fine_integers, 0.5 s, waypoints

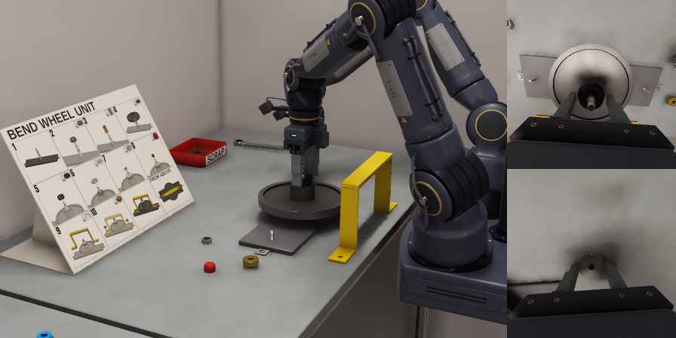R 486 -159 873, 0 0 -100, 0 -100 0, 50. L 398 82 961, 0 0 -100, 0 -100 0, 57. Base. Camera -227 1544 1527, 43 -84 -33, -89 -45 -1
48551,-15883,87333,-31403,-30,33,4978,39827,8156,96051,31372,49,55,5698,0,0,0

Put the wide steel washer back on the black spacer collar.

48323,-15210,90262,-31398,-39,18,4099,40127,8575,98887,31371,256,35,6577,-5,5,1
